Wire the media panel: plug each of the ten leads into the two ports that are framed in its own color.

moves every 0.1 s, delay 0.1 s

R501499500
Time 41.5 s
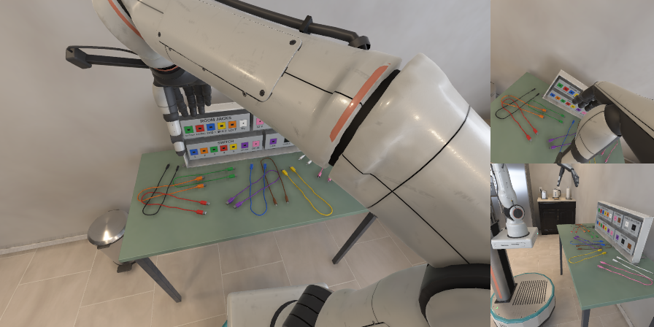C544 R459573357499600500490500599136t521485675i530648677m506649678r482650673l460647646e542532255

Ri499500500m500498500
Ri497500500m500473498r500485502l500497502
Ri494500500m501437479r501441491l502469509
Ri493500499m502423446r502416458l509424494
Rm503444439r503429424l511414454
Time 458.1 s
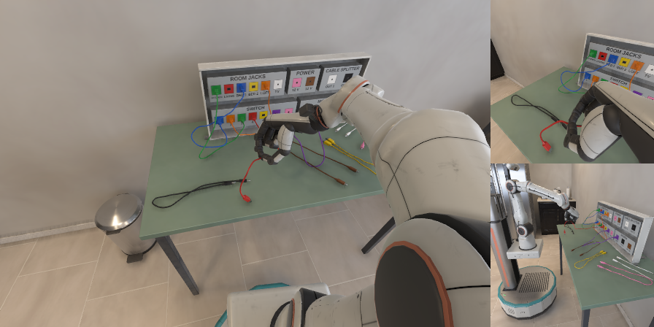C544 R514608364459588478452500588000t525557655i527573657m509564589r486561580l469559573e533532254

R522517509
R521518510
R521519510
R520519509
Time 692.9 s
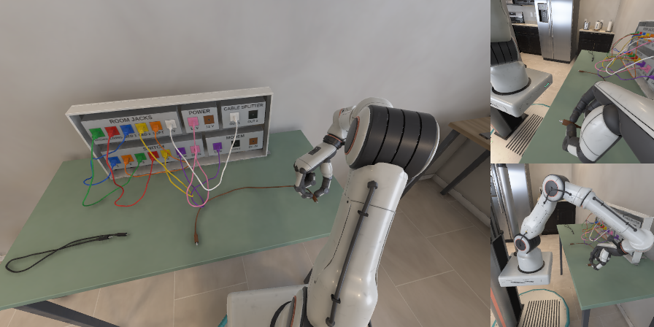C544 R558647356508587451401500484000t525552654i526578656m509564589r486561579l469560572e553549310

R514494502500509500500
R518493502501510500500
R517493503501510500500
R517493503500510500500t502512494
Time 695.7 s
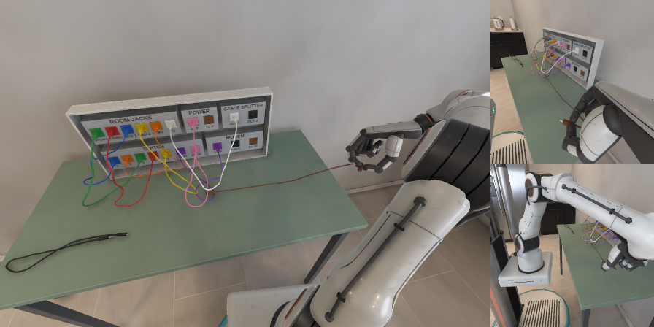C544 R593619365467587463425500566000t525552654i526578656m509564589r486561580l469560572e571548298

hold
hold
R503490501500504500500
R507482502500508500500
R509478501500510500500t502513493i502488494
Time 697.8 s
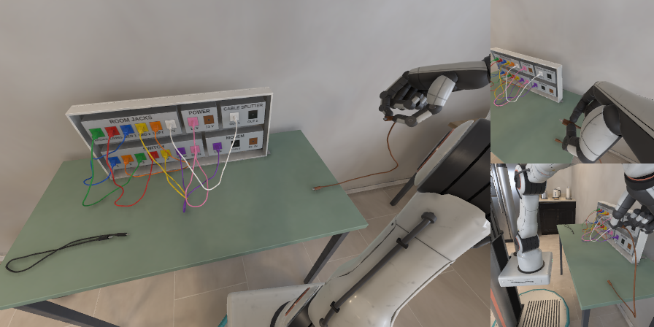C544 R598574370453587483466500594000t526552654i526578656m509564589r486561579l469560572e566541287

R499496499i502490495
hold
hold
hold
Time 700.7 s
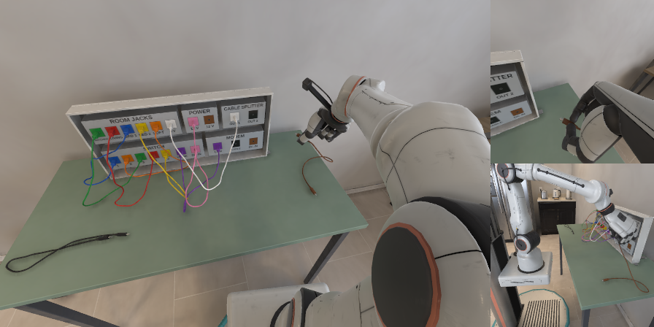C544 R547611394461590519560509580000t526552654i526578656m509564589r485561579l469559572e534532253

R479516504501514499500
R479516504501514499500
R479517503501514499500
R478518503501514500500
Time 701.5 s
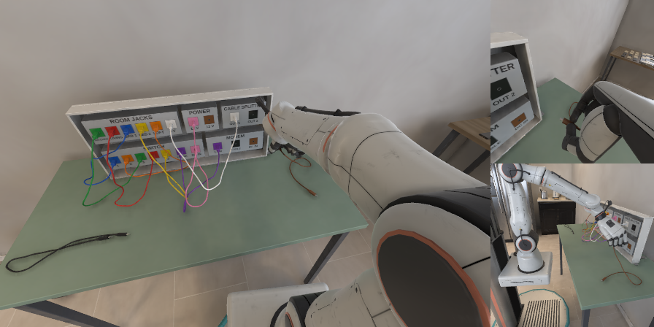C544 R528628398475590536587505549000t526552654i526578656m509564589r485561579l469559572e535532262

R473521508502514498500
R473521513502514498500
R476519518502511499500
R481514521501507499500
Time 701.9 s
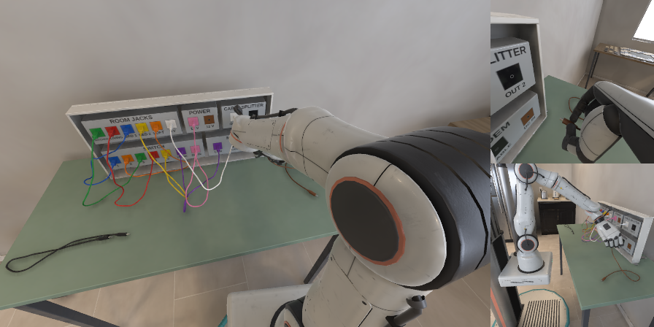C544 R516637403486589543596501530000t526552654i526578656m509564589r485561579l469559572e529534278

R487509520500504500500
R491506515500503500500
R495503510
R498500504t503525485i505478486
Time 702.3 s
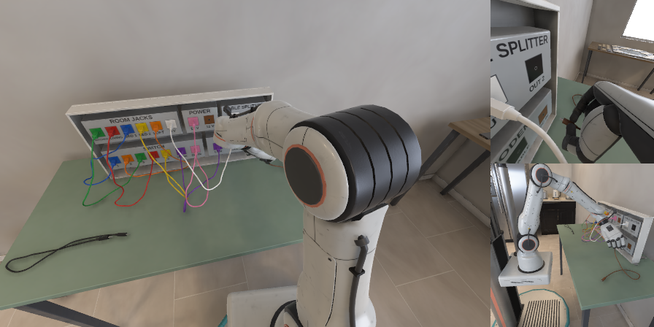C544 R511641410490589544597500523000t526552654i526578656m509564589r485561579l469559572e524536287

Rt502522486i504480488m500501499
R501499499t501518489i503484491m500501498r500501498l500501499
Rt501514492i502488494m500501497r500502498l500501498
Rt501512493i501490495m500500499r500501499l500500499
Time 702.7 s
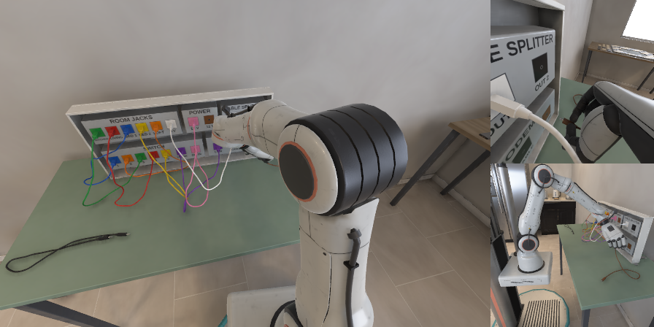C544 R510641411490589544597500523000t526552654i528578657m509565588r485562578l468560571e523537288

Rm500500501
R502498499
hold
R502499499r500499501l501500501
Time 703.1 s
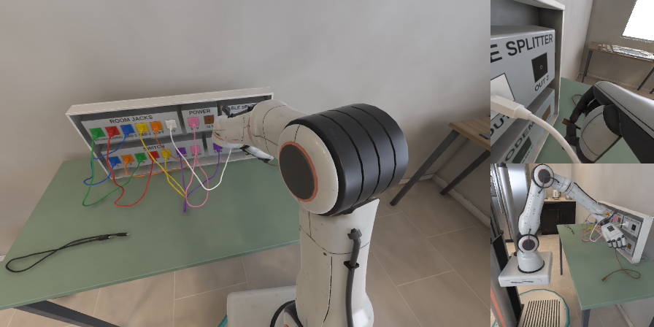C544 R511641411490589544597500523000t526552654i526578657m509565588r485562578l468560571e524537288

hold
hold
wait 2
R498502508499501500500
R497504517497501499500
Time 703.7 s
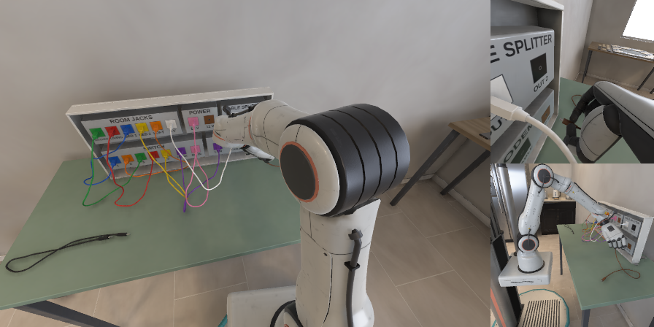C544 R511641412490589544597500523000t526552654i526578657m509565588r486561579l468560572e523537290

R497504519
R497501515t501515492i502487493m500499501
R499499507t502517490i503485491
R500498501t501513493i502488494m499500500r500501499
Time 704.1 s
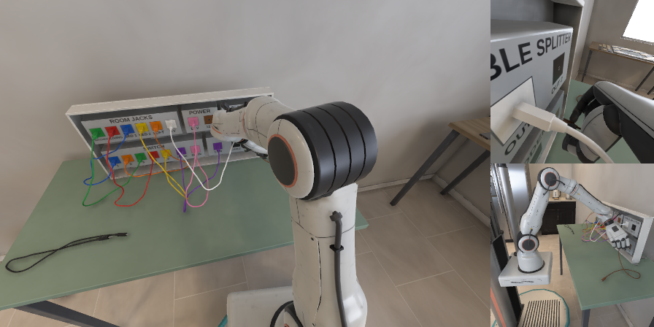C544 R509643418491591541598500522000t526552654i526578657m509564588r486561579l468560572e521540295

Rt501512494i502490495
hold
Rr500499500
hold
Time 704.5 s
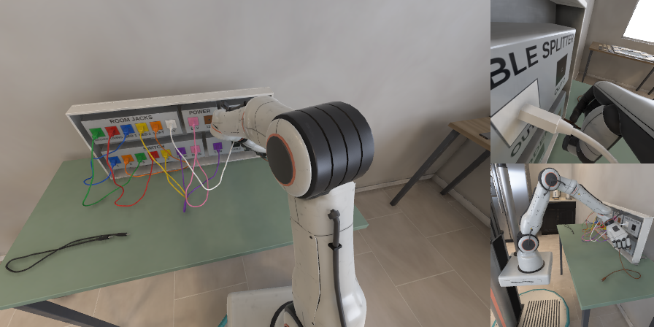C544 R509643419491591541597499522000t525552654i526578657m508564588r486562578l468560571e521540296

R501499500
R501499501
R501500502
R500500502
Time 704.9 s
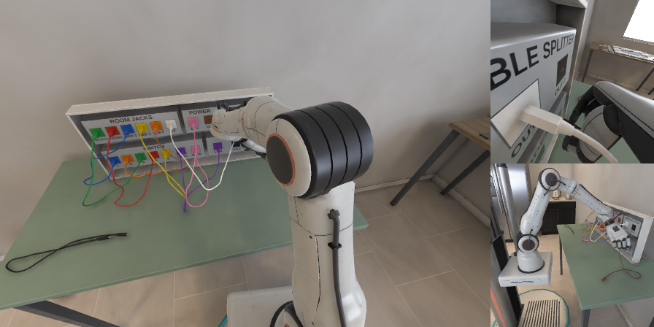C544 R509643420491591541597499522000t525552654i526578657m508564588r486561579l468560572e521540296

R500499502
R500498501
R500498501t502513493i502489494m501500501
Rt502516491i502486492
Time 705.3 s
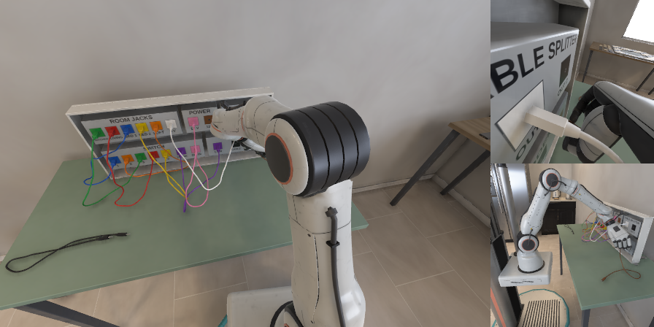C544 R509643420491591541597499522000t525552654i526578657m508564588r486561579l468560572e520541297

Rt503518489i503483490
Rt503521488i504481489
R501499500t504525485i505478486
R501499499t504526484i504476484
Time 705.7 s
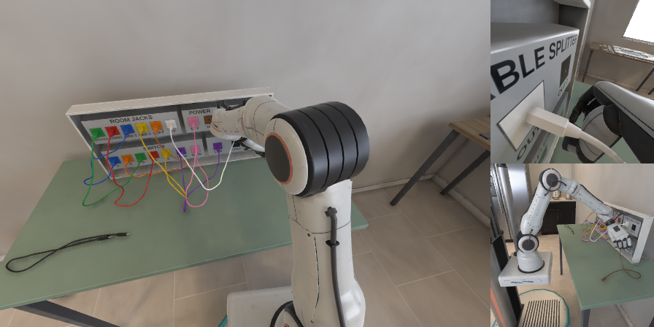C544 R509643421491591541597499522000t525553654i527578657m509564589r486561579l468560572e520541297

R501499497
R502500497t504525485i505477486
Rt503521488i504481489m500500498r499501499
R502500500t503517490i503485491m500501497r499502498l500501498
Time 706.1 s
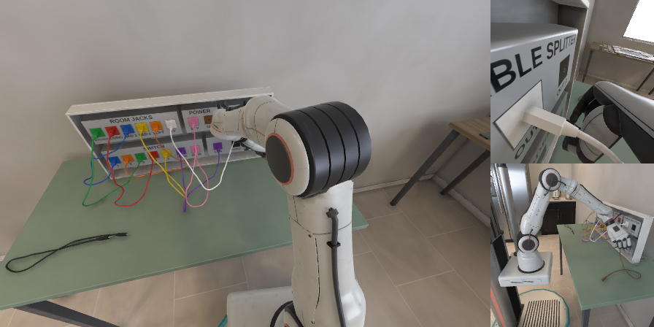C544 R509643420491591542597499522000t525553654i526578657m509564589r486561579l468560572e521540296

R501499501t502513493i502489494
R500499501t502512493i502490494r500500499l501500500
R500499501t502513493i502489494m500499501r500499501
Rt503516491i503486492m500499502l501499502
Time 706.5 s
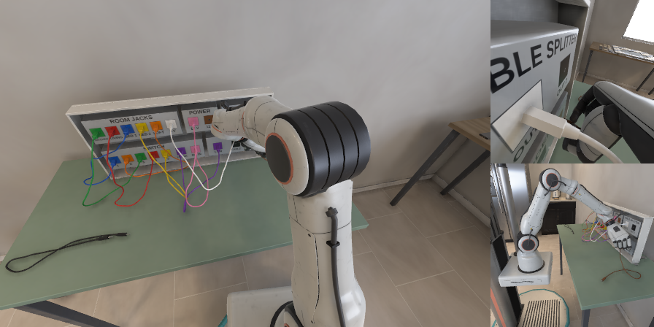C544 R509643420491591541597499522000t525552654i526578657m509565586r485562577l468560570e520541297

Rt503518490i503484491
Rt504521488i504481489
Rt504523486i505479487
Rt504526484i505477485
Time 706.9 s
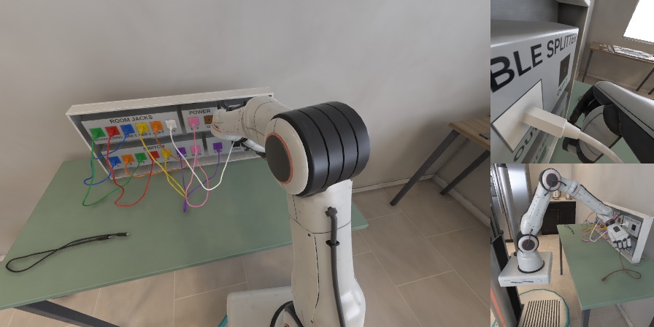C544 R509643420491591542597499522000t525553654i526578657m509564588r485561579l468560572e520541297

R501498500
R501498498
R501498497
R500498498t503523486i504479487
R499498500t503519489i503483490m500501498r500501498l501501499
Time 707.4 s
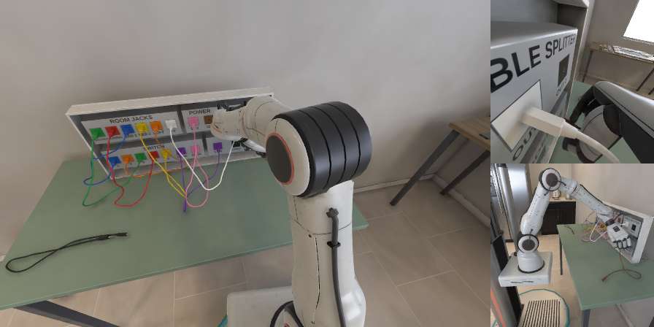C544 R509643420491590542597499522000t525553654i526578657m509564588r485561579l468560572e521540296

Rt502515492i502487493m500501497l500501498
R500499501t501512493i500489494m500500499l500501499
R500498502t502513492i499488493r499500500l501500501
Rt503512494i502490495m500499502r500500501l501499501
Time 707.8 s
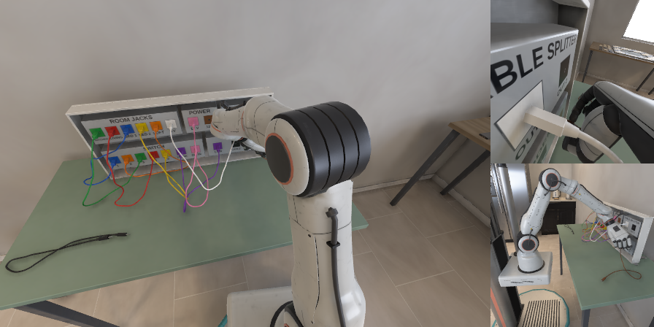C544 R509643420491591541597499522000t525552654i526578657m510565586r486562577l468561570e520541297

Rt503514492i503488493l501499501
Rt503517490i503485491m500500502l501499501
R500499501t503520489i503482490r500499501
Rt504524486i504479487
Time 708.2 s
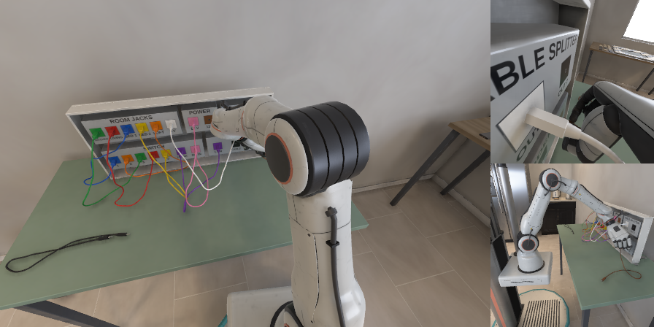C544 R509643421491591541597499522000t525552654i526578656m509564588r486562578l468560571e520541297

R500498501t504526484i505477485
R500496502
R500494503
R500493504
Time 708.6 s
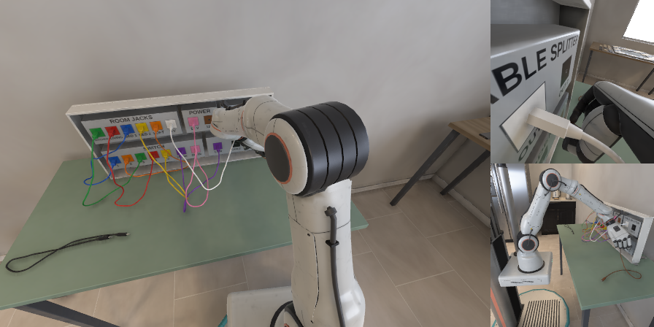C544 R509642421491591541598499522000t525553654i526578656m510565589r486561579l468559572e520541297

R500494505
R501496505
R500498505
R498500505
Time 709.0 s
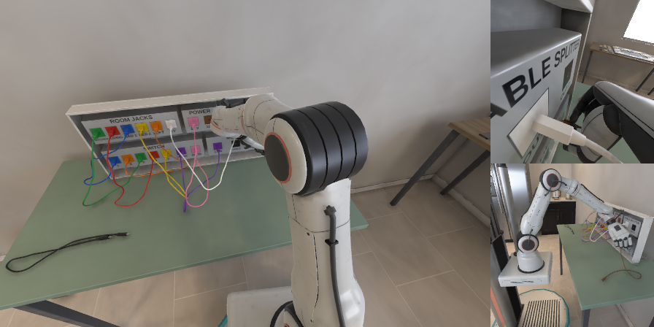C544 R509642422491591541598499522000t524553654i526578657m510565589r486561579l468559572e520541298

R496499505
R496496506
R497495506
R499496504
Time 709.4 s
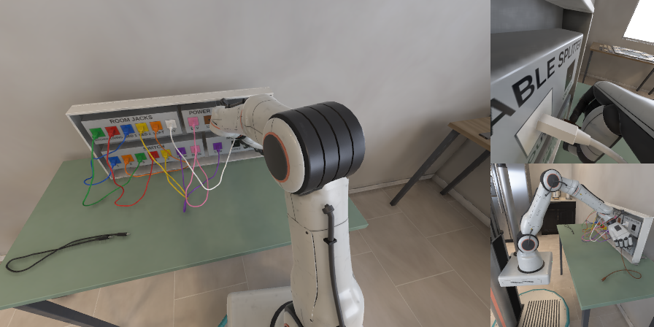C544 R508641423491591541598499522000t524553654i526579657m510565589r486561579l468559572e520541299

R500498504
R500499504
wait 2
R500499501
R501499498t505520489i504482489
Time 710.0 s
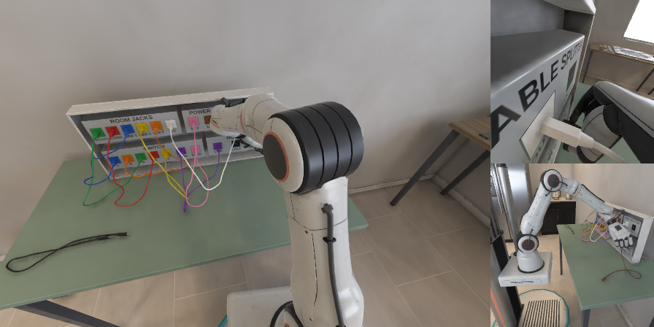C544 R508641423491591542598499522000t524553654i526579657m510565589r486561579l468559572e520541298

R501499497t501507497i501493497
Rt500499500i500501500
hold
Rt500498500i500502500
Rt500497500i500503500
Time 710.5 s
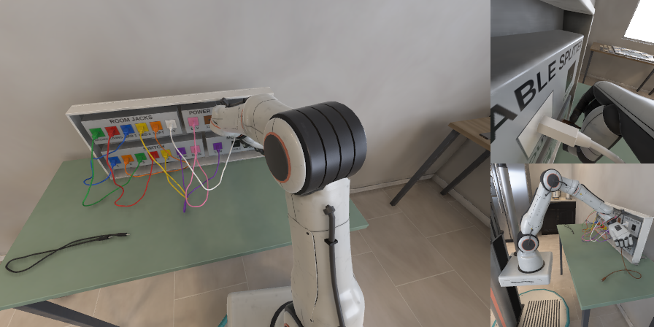C544 R509641422491591541597499522000t525551654i526580657m510565589r486561579l468559572e520541298

R501499499t500494500i499507500m500499502r500499502l500499502
Rt500494500i499508500m500499508l502496504
Rt500497500i499505500r500497508l501499506
Rm499500508r500498505l502497506
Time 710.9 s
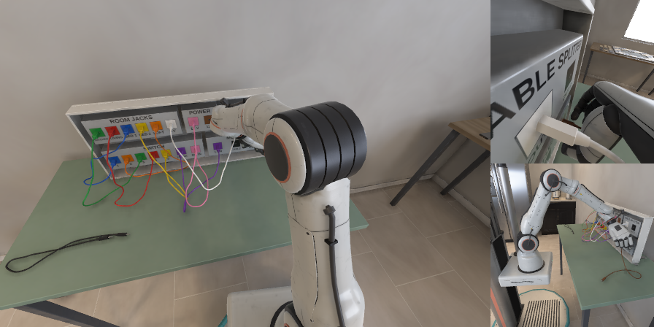C544 R509641422491591541597499522008t524546654i525587657m510563594r486560582l469557575e520541298

R501498498t500499500i500501499m499499508r500496506l501499507
R502491491t500497500i500503499m500500503r500497505l501499506
R505484483m500500503r500498504
R509479471500499501500m500500503r500500503
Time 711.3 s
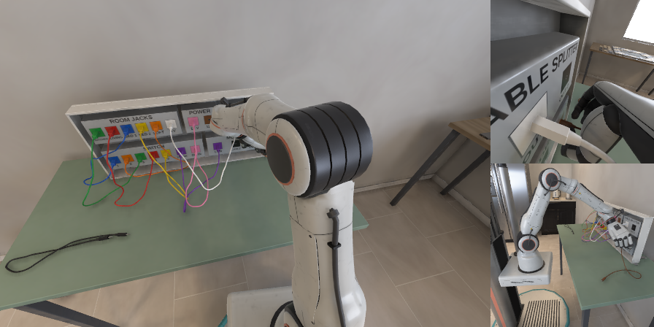C544 R510638419491590542597499522012t524543654i525590656m509563601r486555591l470555583e522539294

R514480463499497501500m500500503r500501502l500500501
R522481467497491503500m500500502r500501502
R529484475496485505500m500499502r500501502
R532486482495483505500
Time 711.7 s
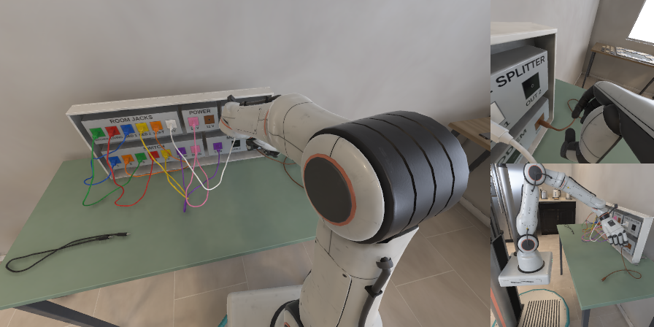C544 R518630406482591537594504535013t524542654i525591656m509562605r486556593l469555584e531533275

R532488484496482504500
R531491488497482503500
R530493491497483502500
R528495494498484502500
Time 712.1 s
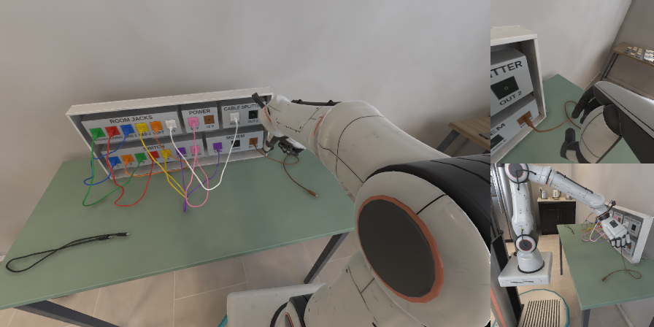C544 R530626400468591526580511558013t524542654i525591656m509562606r486557594l469555584e535532263

R525497495499485501500
R523498495499485501500
R523499496499486501500
R524499496499486500500
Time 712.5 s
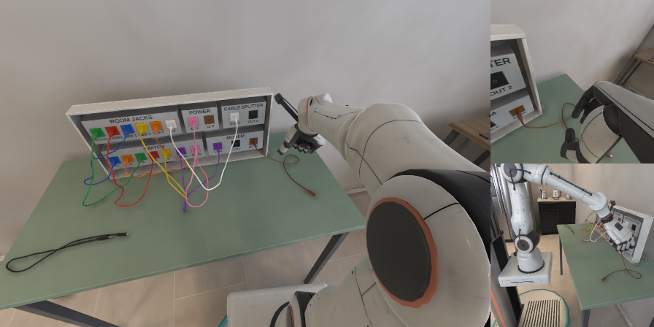C544 R541625398462591516565514575013t524542654i525591656m509561606r486557594l469555584e536532262

R525500495500486500500
R527501493501486501500
R528502491501486501500
R531505488502486501500
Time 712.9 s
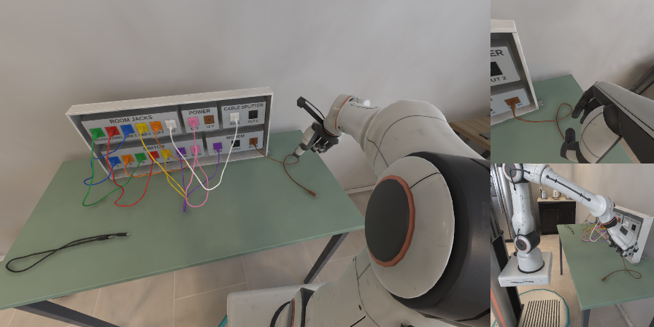C544 R552626395459591508548514587013t524542654i525591656m509561606r486557594l469555584e537532265

R534507486503486501500
R538509483504486501500
R541512481505487501500
R544515478506487502500
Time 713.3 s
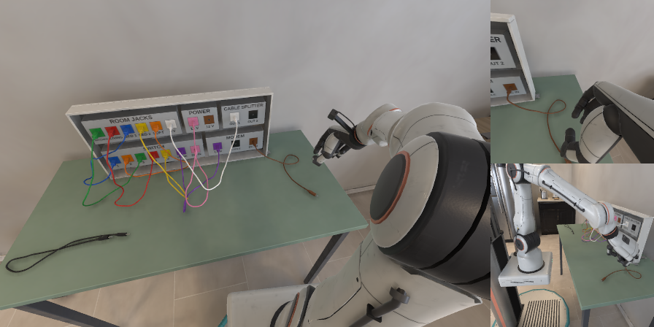C544 R569630388456590504529509595013t524542654i525591656m509561606r486557594l469555584e541532270

R542514478505487502500
R540513479505487502500
R534512482504489501500
R527510485503492501500
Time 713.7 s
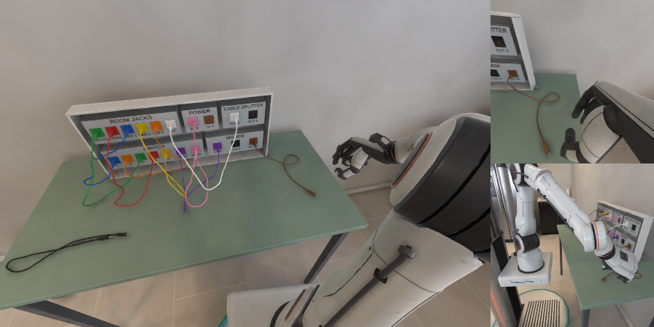C544 R586636379453588503511502599013t524542654i525591656m509561606r486557594l469555584e552535278

R520507489502493501500
R516505492501495501500
R508503495500497500500
hold
